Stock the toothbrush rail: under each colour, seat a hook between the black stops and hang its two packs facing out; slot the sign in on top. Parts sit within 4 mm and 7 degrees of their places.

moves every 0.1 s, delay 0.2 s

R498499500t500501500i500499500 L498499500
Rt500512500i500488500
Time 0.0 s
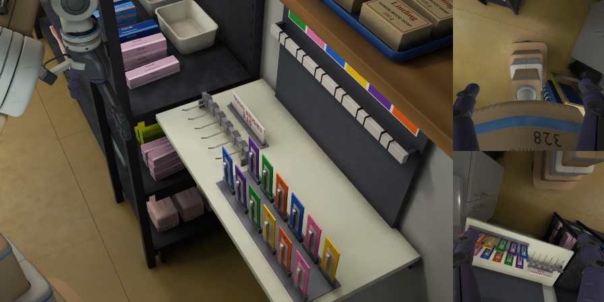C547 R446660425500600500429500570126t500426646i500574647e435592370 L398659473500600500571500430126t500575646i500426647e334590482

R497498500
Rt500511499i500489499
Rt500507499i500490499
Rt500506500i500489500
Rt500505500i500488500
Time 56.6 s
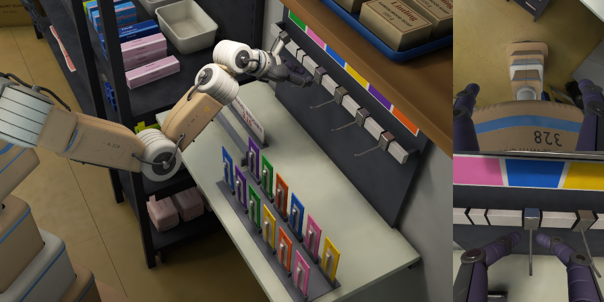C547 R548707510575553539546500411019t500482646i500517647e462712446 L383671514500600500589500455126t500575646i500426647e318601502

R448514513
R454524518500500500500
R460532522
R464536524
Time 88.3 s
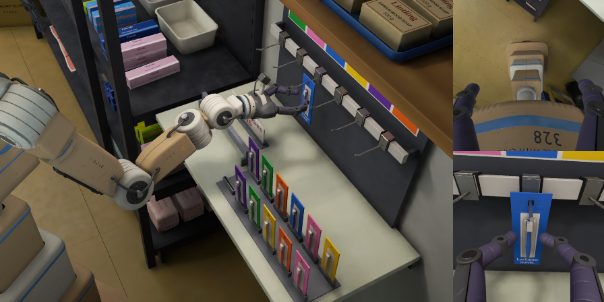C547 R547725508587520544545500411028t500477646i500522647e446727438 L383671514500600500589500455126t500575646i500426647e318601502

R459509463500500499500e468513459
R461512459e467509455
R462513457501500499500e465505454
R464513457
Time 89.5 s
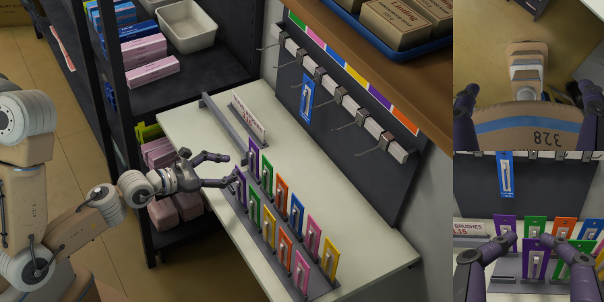C547 R502740462587518545546500411028t500477646i500522647e401727390 L383671514500600500589500455126t500575646i500426647e319601502

R501521499e504503503
R501509501e505502502
Re502501501
hold
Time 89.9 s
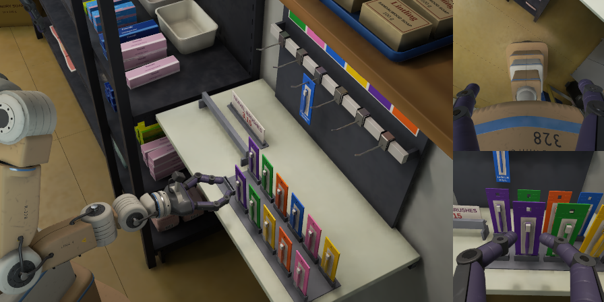C547 R500752457587518545546500411028t500477646i500522647e398726389 L383671514500600500589500455126t500575646i500426647e319601502

hold
hold
hold
R500499500
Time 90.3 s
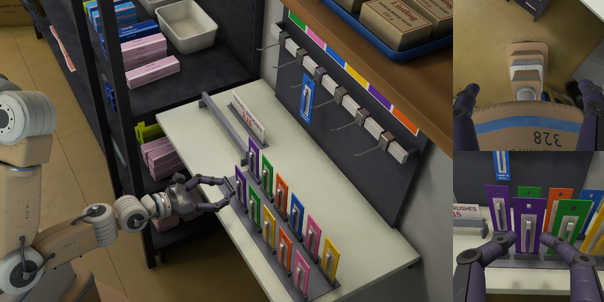C547 R500753457587518545546500411028t500477646i500522647e398727389 L383671514500600500589500455126t500575646i500426647e319601502

hold
hold
R499498500
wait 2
R503501502500500499500
R507503504
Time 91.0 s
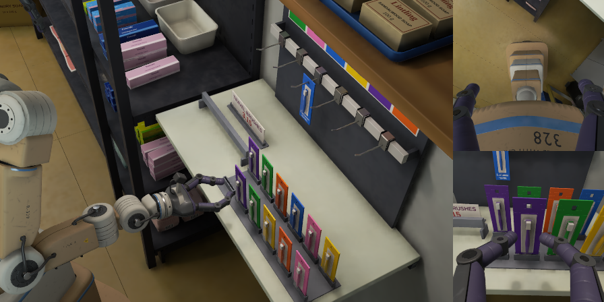C547 R501753457587518545546500411028t500477646i500522647e399727389 L383671514500600500589500455126t500575646i500426647e319601502

R510503506
R511502506
R510501505
R507500504
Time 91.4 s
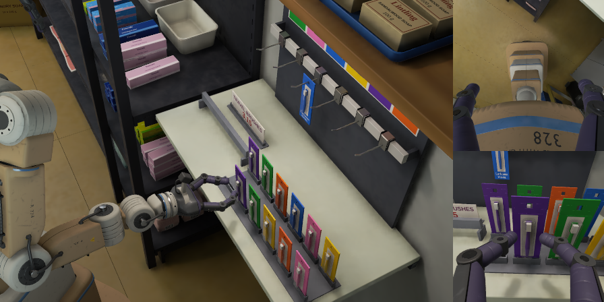C547 R504755459588517545546500411028t500477646i500522647e401728391 L383671514500600500589500455126t500575646i500426647e319601502

R504498502
hold
hold
R498499500t500506500i500495500
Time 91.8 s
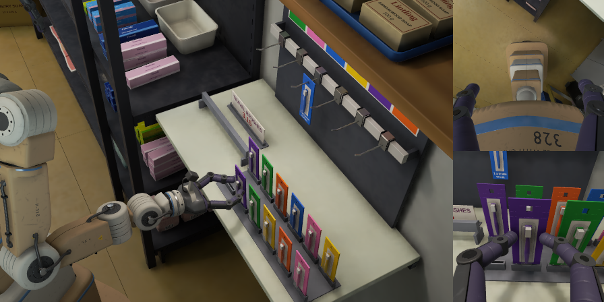C547 R507755461588517545546500411028t500477646i500522647e405730393 L383671514500600500589500455126t500575646i500426647e319601502

hold
Rt500506500i500495500
Rt500506500i500494500
Rt500506500i500495500
Rt500502499i500497499
